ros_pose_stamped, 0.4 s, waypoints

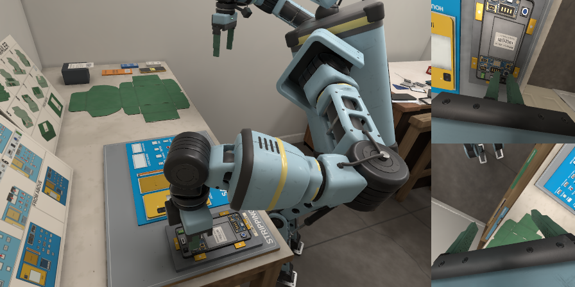R 425 77 271, 0 0 -100, 0 100 0, 110. L 211 694 53, -2 -3 -100, -71 70 -1, 15. Base. Camera 50 990 518, 32 -77 -56, -91 -42 5
right_pose: {position: {x: 0.4248, y: 0.0770, z: 0.2713}, orientation: {x: 0.000, y: 1.000, z: 0.000, w: 0.000}}
right_gripper: {position: 0.1100}
left_pose: {position: {x: 0.2114, y: 0.6939, z: 0.0534}, orientation: {x: 0.386, y: -0.922, z: 0.012, w: 0.015}}
left_gripper: {position: 0.0153}
base: {forward: 0.0000, left: 0.0000, turn_left: 0.000}

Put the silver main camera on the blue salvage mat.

right_pose: {position: {x: 0.4249, y: 0.0770, z: 0.2713}, orientation: {x: 0.000, y: 1.000, z: 0.000, w: 0.000}}
left_pose: {position: {x: 0.2077, y: 0.6979, z: 0.0493}, orientation: {x: 0.386, y: -0.922, z: 0.012, w: 0.016}}
base: {forward: 0.0000, left: -0.0001, turn_left: 0.000}
